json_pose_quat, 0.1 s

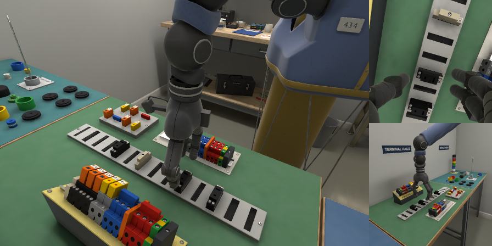R 652 -491 73, 0 0 -100, -99 10 0, 71, tips 0 -47 176, 15 46 178, -15 46 178. Camera 983 -429 418, -81 -15 -56, -21 98 5
{"arm": {"position": [0.652, -0.491, 0.073], "rotation": [0.003, -0.670, 0.742, 0.001], "gripper": 0.071, "thumb": [0.000, -0.047, 0.176], "index": [0.015, 0.046, 0.178], "middle": [-0.015, 0.046, 0.178]}}

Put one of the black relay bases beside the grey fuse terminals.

{"arm": {"position": [0.653, -0.490, 0.068], "rotation": [0.004, -0.670, 0.743, 0.000], "thumb": [0.000, -0.048, 0.176], "middle": [-0.015, 0.046, 0.179]}}
